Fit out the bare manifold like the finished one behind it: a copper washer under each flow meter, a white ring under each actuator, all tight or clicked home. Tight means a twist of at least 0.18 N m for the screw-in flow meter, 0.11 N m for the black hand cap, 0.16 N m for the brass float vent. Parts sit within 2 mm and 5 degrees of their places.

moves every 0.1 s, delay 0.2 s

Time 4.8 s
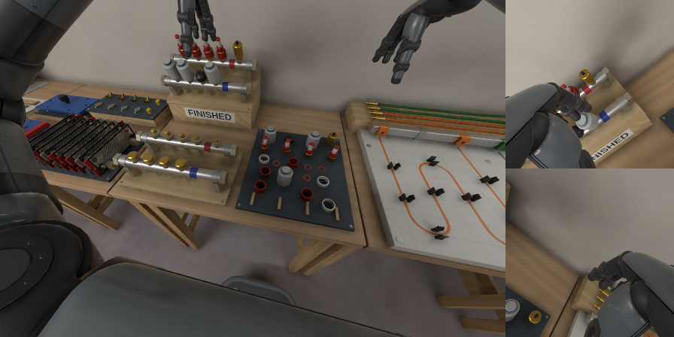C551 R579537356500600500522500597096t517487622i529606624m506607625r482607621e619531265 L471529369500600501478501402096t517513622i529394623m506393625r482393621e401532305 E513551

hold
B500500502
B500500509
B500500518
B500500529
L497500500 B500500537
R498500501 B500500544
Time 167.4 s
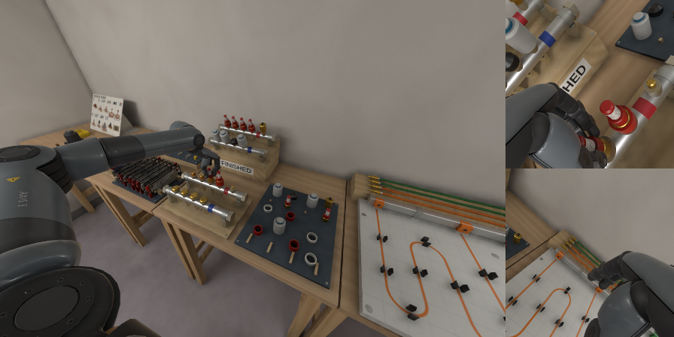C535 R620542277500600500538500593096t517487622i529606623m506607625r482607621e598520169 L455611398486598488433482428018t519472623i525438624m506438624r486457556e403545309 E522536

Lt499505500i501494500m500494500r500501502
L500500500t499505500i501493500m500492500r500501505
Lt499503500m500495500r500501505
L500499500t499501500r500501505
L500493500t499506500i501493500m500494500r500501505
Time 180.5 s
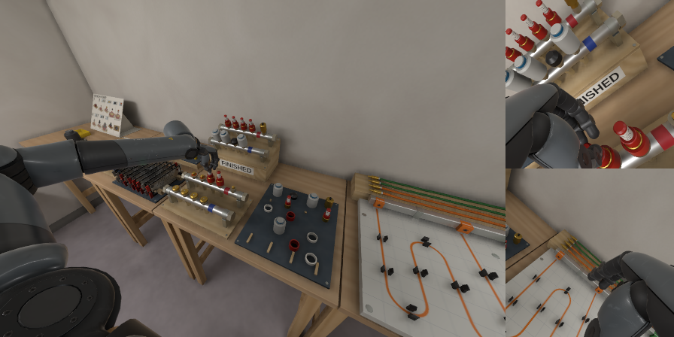C535 R620542277500600500538500593096t517487622i529606623m506607625r482607621e599521169 L458601397500600500459500409005t519460619i525439622m506438621r487460564e397540302 E522536

L550498490498491501500
L551504489499491501500
L550507489499491500500
L550511490499492500500
L550512490499492500500e533512524
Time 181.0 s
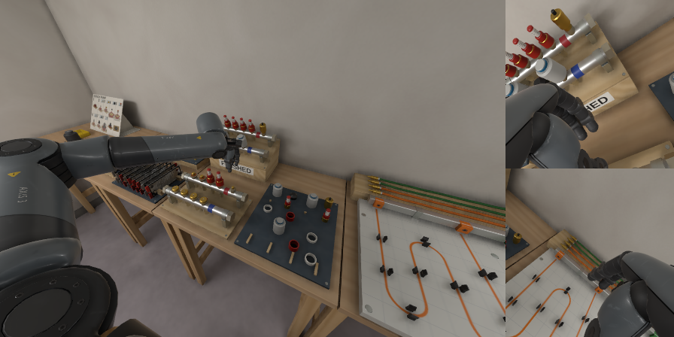C535 R620543277500600500538500593096t517487622i529606623m506607625r482607621e598520169 L483597392499600497475497403033t517478623i526429625m506428625r487460567e406543312 E522536

L550514490499491500500e537511523
L549516490499491500500e541511521
L548518489498491500500
L546518490498491500500
L545519490499492500500
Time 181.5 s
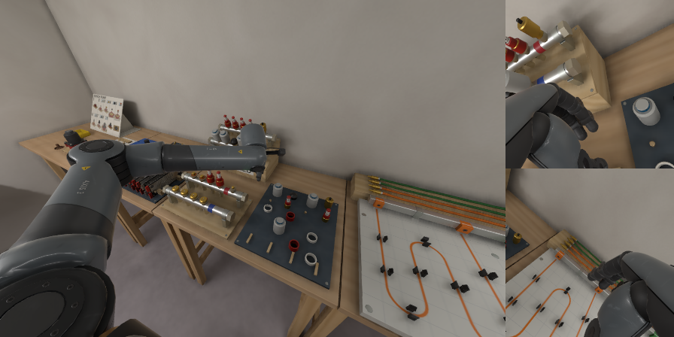C535 R620542277500600500538500593096t517487622i529606623m506607625r482607621e598520169 L511604387500600494492494401033t517478623i526429625m506428625r487460567e426550326 E522536

L541519491499492500500
L534517492499492500500
L527515494499492500500
L518513496500494500500
L511510497500497500500
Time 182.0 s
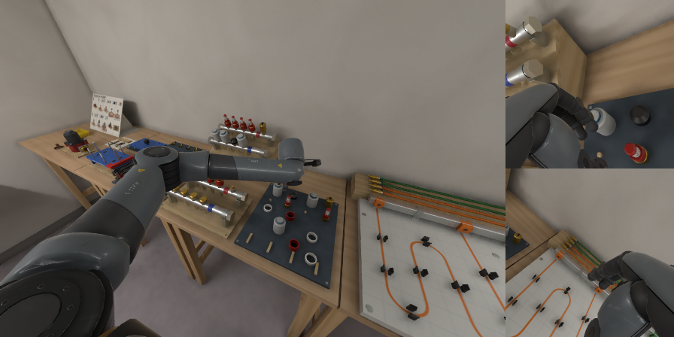C535 R620542277500600500538500593096t517487622i529606623m506607625r482607621e598520169 L534613381501600491508491401033t517478623i526429625m506428625r487460567e449557331 E522536

L505506498
hold
hold
hold
hold
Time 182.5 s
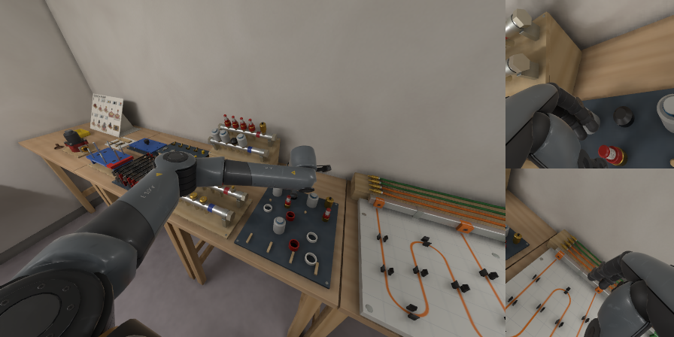C535 R620542277500600500538500593096t517487622i529606623m506607625r482607621e598520169 L540618380501599490514490401033t517478623i526429625m506428625r487460567e456560331 E522536

L500504500e501499500
L500510500e502500500
L500517500500499499500
L500521500
L500522500500500500500
L500522499
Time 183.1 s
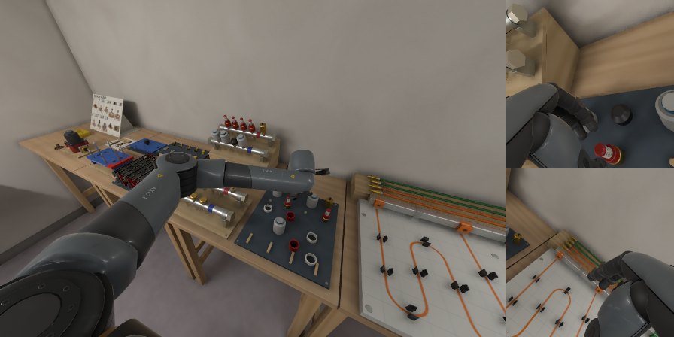C535 R620542277500600500538500593096t517487622i529606623m506607625r482607621e598520169 L540623380502599490514490402033t517478623i526429625m506428625r487460567e456562331 E522536

L499518499
L500512500
L500506500
hold
hold
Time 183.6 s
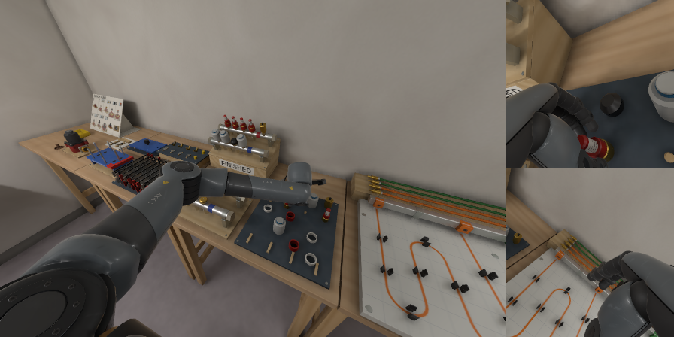C535 R620542277500600500538500593096t517487622i529606623m506607625r482607621e598520169 L540633380502599490514490402033t517478623i526429625m506428625r487460567e457567330 E522536

Lt500497500i500504500m500503500
Lt500495500i499506500m500505500
Li499506500m500505500
Lt500496500i499506500m500505500
Lt500497500i499506500m500505500
Lt500497500i499506500m500505500
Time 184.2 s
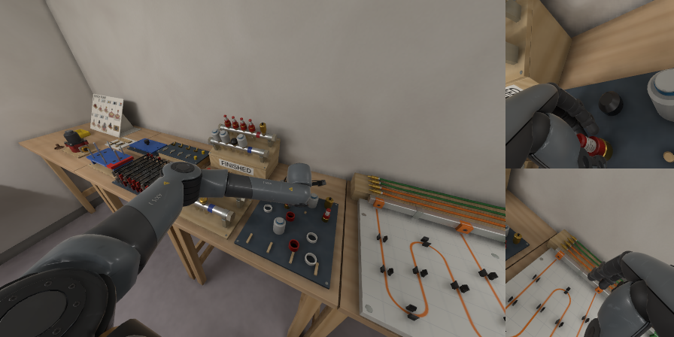C535 R620542277500600500538500593096t517487622i529606623m506607625r482607621e598520169 L540634380502599490514490402025t517474623i525434625m506433625r487460567e457567330 E522536

Lt500501500i500502499m500505500
Lm500505500
Lt501498500i500503499m500501500
Lt501490498i499506499m500502498r500500499
L500500500t501484496i499508498m500504497r500500497
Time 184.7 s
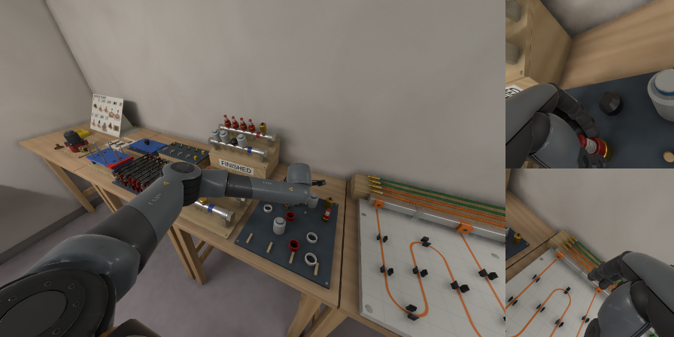C535 R620542277500600500538500593096t517487622i529606623m506607625r482607621e598520169 L540634380502599490514490402019t516475624i525439625m506439625r487460567e457567330 E522536

Li499508498
L500499500i499509498m500505498r500500497
L500494500i499509497r500500497
L500487500t502486497m500506498r500500497
L499480500r500500497
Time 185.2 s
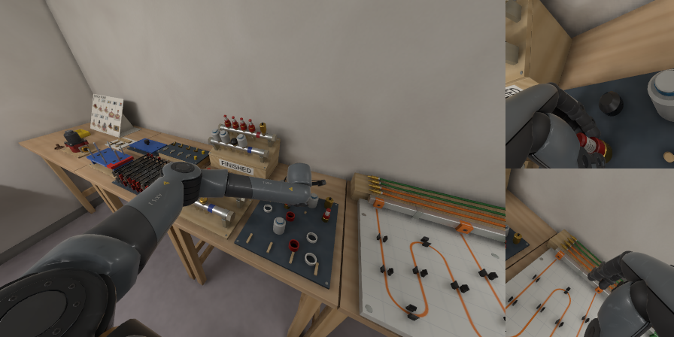C535 R620542277500600500538500593096t517487622i529606623m506607625r482607621e598520169 L540633380502599490514490402016t516472623i525440625m506439624r487460564e457567330 E522536

L496475501t503485496i499509497r500500497e493486502
L486471504500498500500t503483495i499510496m500507497e485482502
L475469506500497500500t503482495i499511496r500499498
L466469509500496500500r500499498
L460471510500494500500i499512496
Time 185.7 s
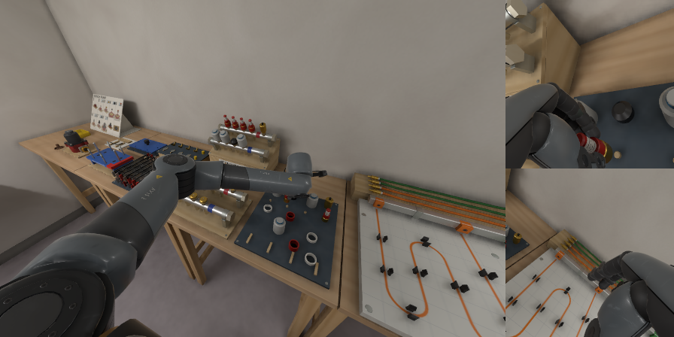C535 R620542277500600500538500593096t517487622i529606623m506607625r482607621e598520169 L537622381502600490516490402016t516472623i525440625m506440624r487459559e453561331 E522536

L457473511499493500500r500499499
L456475511499493501500
L455477511500493501500e470484492
L454478511500493500500
L453480512500493500500
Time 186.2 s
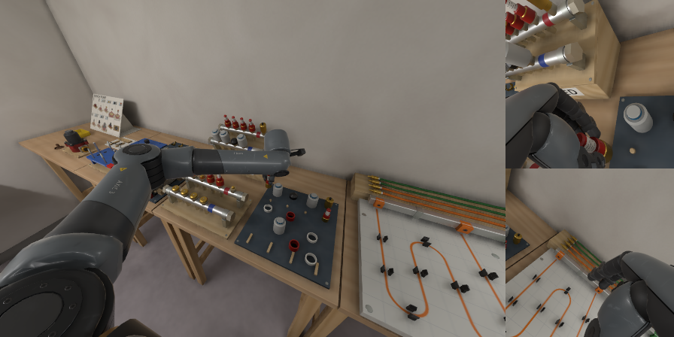C535 R620542277500600500538500593096t517487622i529606623m506607625r482607621e598520169 L516607386503599490526490404015t516472623i525440625m506440624r487458557e437554329 E522536

L453482512500493501500
L453483512500493501500
L452485511499494500500
L451486512500493500500e477487485
L451488512500493500500
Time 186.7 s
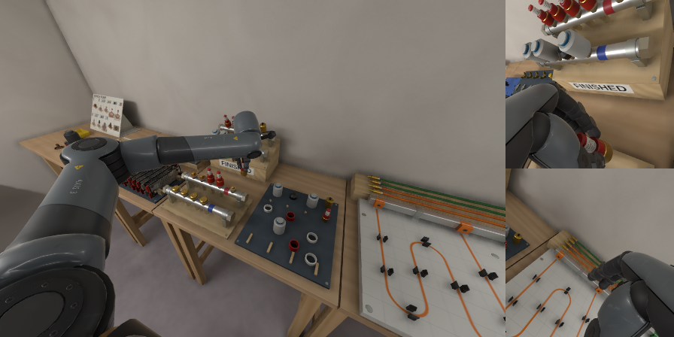C535 R620542277500600500538500593096t517487622i529606623m506607625r482607621e598520169 L490596393504600491539490408015t516472623i525440625m506440624r487458557e421548323 E522536

L450490512500493500500
L449494513500493501500
L451500512500493501500
L452507512500493500500
L461514510500494500500
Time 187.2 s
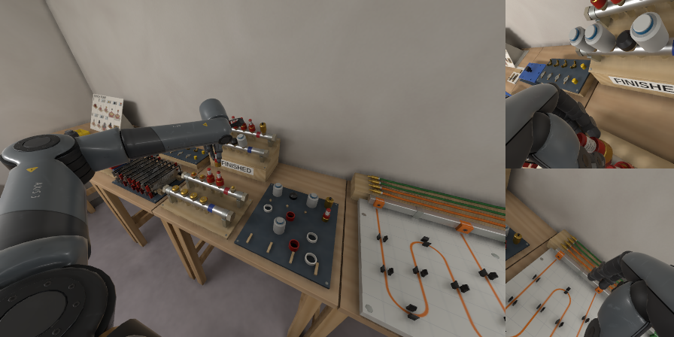C535 R620542277500600500538500593096t517487622i529606623m506607625r482607621e598520169 L463590399505600492551490414015t516472623i525440625m506440624r487458557e409543315 E522536

L470521507500495501500
L483526504500496501500
L492527502
L498523500e499502499
L500516499
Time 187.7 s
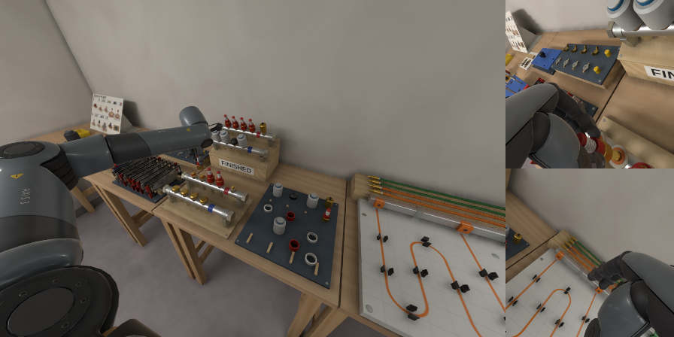C535 R620542277500600500538500593096t517487622i529606623m506607625r482607621e598520169 L444599404506599492559490420015t516472623i525440625m506440624r487458557e405545311 E522536

L500507500
hold
hold
hold
L501501499502500499500
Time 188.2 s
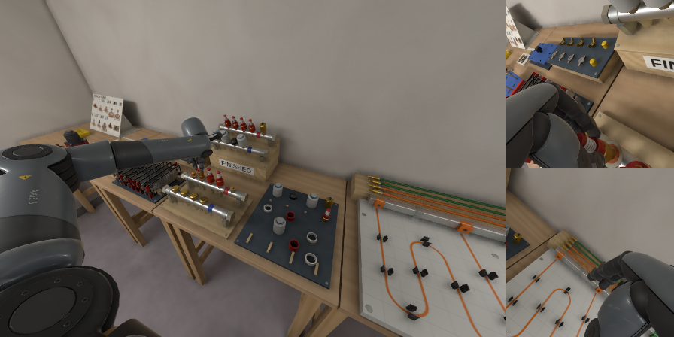C535 R620542277500600500538500593096t517487622i529606623m506607625r482607621e598520169 L443607404505600492560490420015t516472623i525440625m506440624r487458557e405546311 E522536

L502503498504500499500
L501505498504500499500
L500505499503500499500
L500505500
L500505500
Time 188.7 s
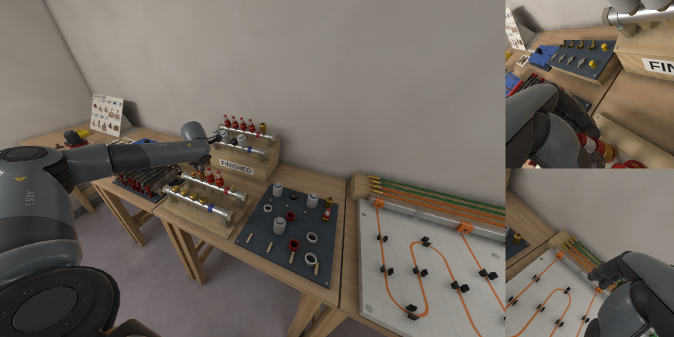C535 R620542277500600500538500593096t517487622i529606623m506607625r482607621e598521169 L443608404507600497560493420015t516472623i525440625m506440624r487458557e404546310 E522536

hold
L500502499
hold
hold
L500502500500512500500
L500502500500526500500
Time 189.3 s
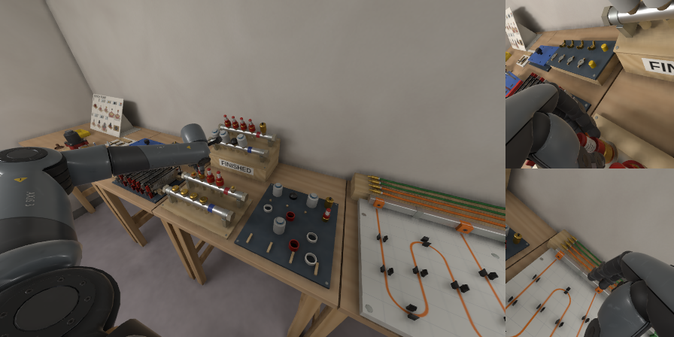C535 R620542277500600500538500593096t517487622i529606623m506607625r482607621e598521169 L443609404507600498560494420015t516472623i525440625m506440624r487458557e403546310 E522536

L500502499500538500500
L500502499499545500500
L501502499500546500500
R500500500 L501502499500543499500i499513495m500506498r500499499
L501502498500541499500
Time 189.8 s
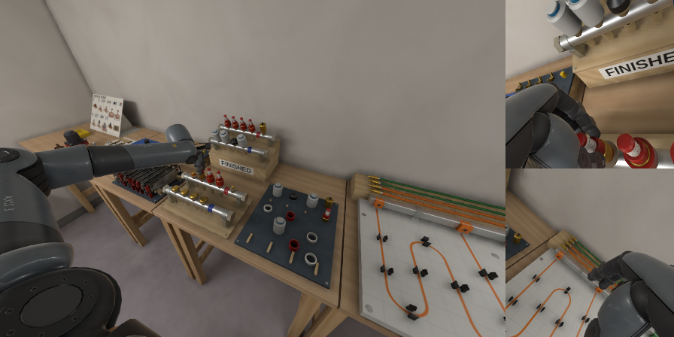C535 R620542277500600500538500593096t517487622i529606623m506607625r482607621e598520169 L444609404504600494503494400015t517471623i525440625m506440624r487458557e399544304 E522536

L501502499500541500500
L500502499500541500500
L500502500499542500500
L500502500499543500500e521513524
L500501500500537499500
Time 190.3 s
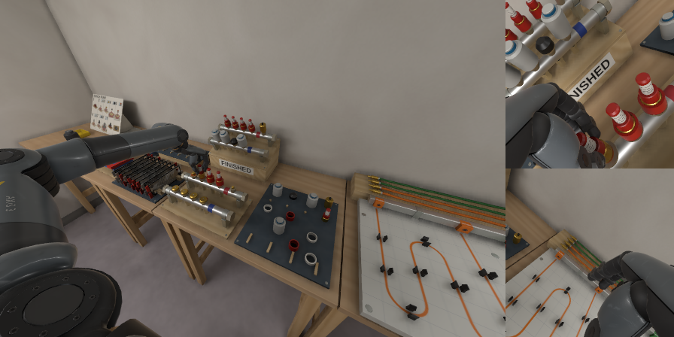C535 R620542277500600500538500593096t517487622i529606623m506607625r482607621e598521169 L443610404498600493432494427015t516471623i525440625m506440624r486457556e400545306 E522536

L500502501500528499500
L499502501499515500500
hold
L499502501500501500500
hold
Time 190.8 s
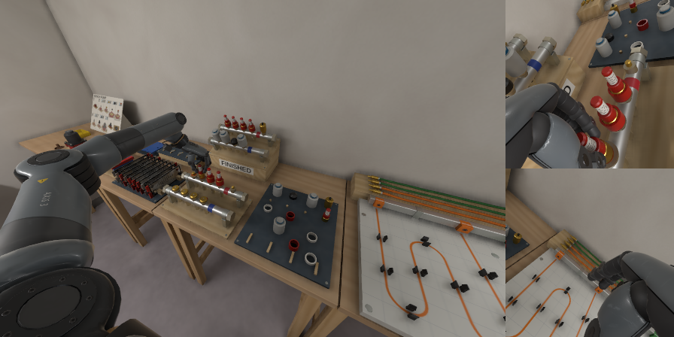C535 R620542277500600500538500593096t517487622i529606623m506607625r482607621e598521169 L444610404496600494405494469015t517472623i525440625m506440624r486457556e409551316 E522536

L499502501500500501500t501486496i499511496m500504498
L500501502499499508500t500495499i500504499m500502500
L502501502499497514500t500501500i500499500m500499500
L501501502499486511500t500501500i500499500m500499500
L499501502499473505500t500501500i500498500m500498500
L498500501500462501500t500501500i500498500m500497500
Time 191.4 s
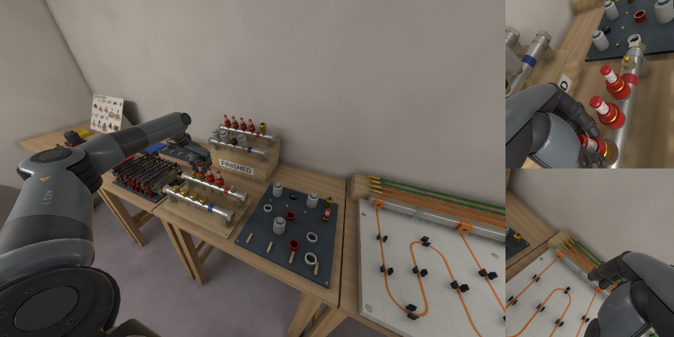C535 R620542277500600500538500593096t517487622i529606623m506607625r482607621e598521169 L444610404486599493407484467017t517473624i525439625m506440625r486457556e410550316 E522536

L499499499500454500500t500504500i500495500m500494500r500501501
L499499499500451500500i501493500m500494500r500501505
L498499500500449500500t500501500i501494499r500501505
L498500501500447500500t500498500i500498499r500501505e497495496
L498501501501445500500i500501500m500499500r500501505
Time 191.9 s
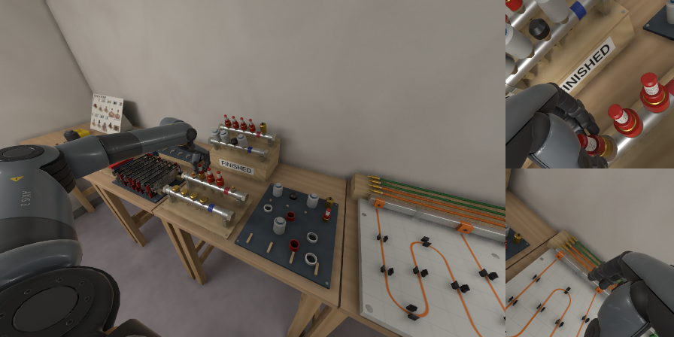C535 R620542277500600500538500593096t517487622i529606623m506607625r482607621e598521169 L443610404490598482453480414028t517477624i525433625m506434624r487458558e403545310 E522536

L498500501501444500500r500501505
L498500500500443500500r500501504e513504513
L499500499500443500500
L500500499500442501500
L500500498500442501500e526507521
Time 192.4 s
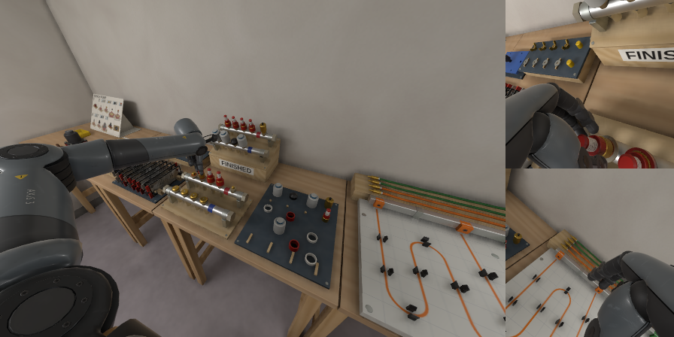C535 R620542277500600500538500593096t517487622i529606623m506607625r482607621e598520169 L443610404511598483551480416027t517475624i525431625m506432625r487459566e405545312 E522536

L500500498499442500500
L501499498499443500500
L502500497499444500500
Re500501500 L502500497499449500500e531507515
L502500498499461500500
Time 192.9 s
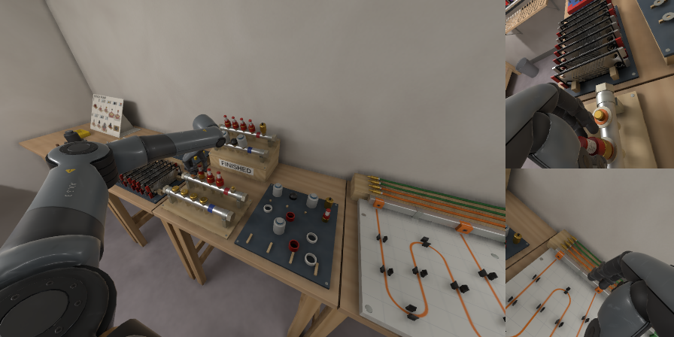C535 R620543277500600500538500593096t517487622i529606623m506607625r482607621e598521169 L443610404520598502598480506027t517475624i525431625m506432625r487460567e419550322 E522536

L501500498500476501500
L500500499500490500500
hold
hold
hold
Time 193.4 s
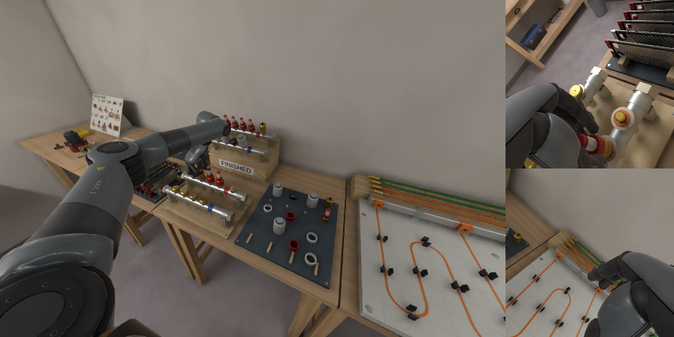C535 R620542277500600500538500593096t517487622i529606623m506607625r482607621e598520169 L443610403515598513576480562027t517475624i525431625m506432625r487460567e429552327 E522536

Lt500494500i499506500m500505500
L500501500
Li499506500m500505500
Lt500500499i500501500m500505500
Lm500505500
L500500500500503500500t500495499i500504499m500501499
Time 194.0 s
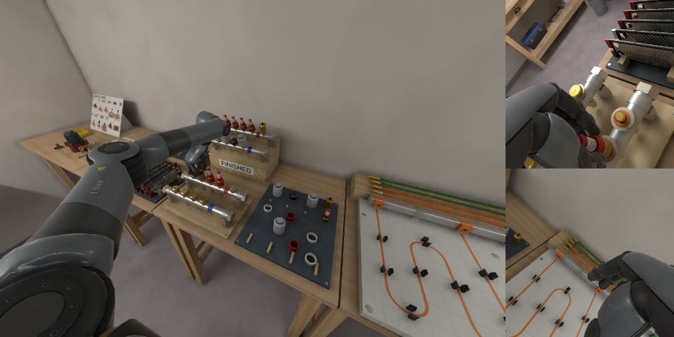C535 R620542277500600500538500593096t517487622i529606623m506607625r482607621e598520169 L443610403515598513576480562019t517472624i525436625m506437625r487460567e429552327 E522536

L500500501500515500500t501488498i499507498m500504498r500500498
L500500501500528500500t501484496i499509497m500506497r500500497
L499500502500542500500
L499500502500552500500r500500497e472489486
L499500502500556499500r500500497
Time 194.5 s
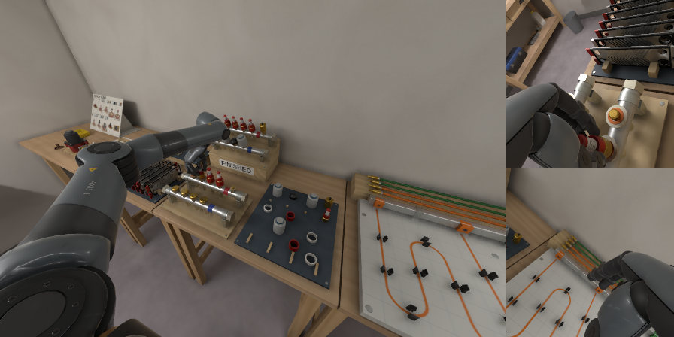C535 R620542277500600500538500593096t517487622i529606623m506607625r482607621e598520169 L443610403518598507591480536017t517471624i525437625m506438625r487460564e425551325 E522536

L500500502500557499500t502484495i499509497m500507497
L500500502500558499500t502482495i499510497m500507497r500500497
L501501502500557499500t502481494i499511497m500508497
L501500502500557499500r500499497e479491480
L501500501500556499500
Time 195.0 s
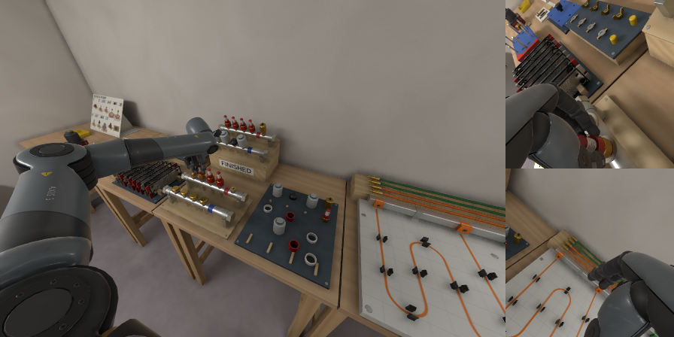C535 R620543277500600500538500593096t517487622i529606623m506607625r482607621e598520169 L443610404515598487574480436016t517471624i525437625m506439624r487460560e410547316 E522536

L502501501500555499500r500499498
L502501500500555499500
L502500499500552499500
L502500499499551500500m500507497r500499499
L502501500499550500500e510504510
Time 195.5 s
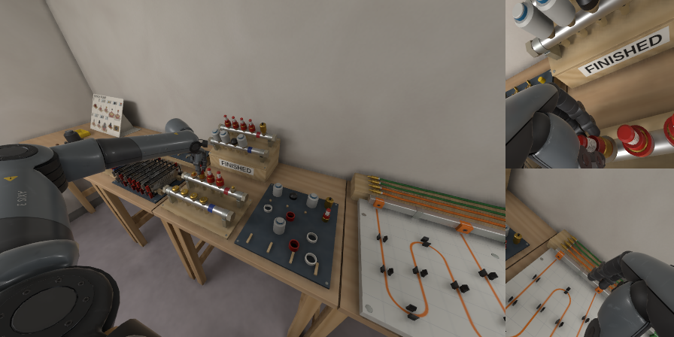C535 R620542277500600500538500593096t517487622i529606623m506607625r482607621e598520169 L443610404496598481481481404016t517471623i525437625m506439624r487458557e402544309 E522536

L502501500499549499500
L501500500500546499500
L501500500500537500500
L501500501499525500500
L501500501499513500500
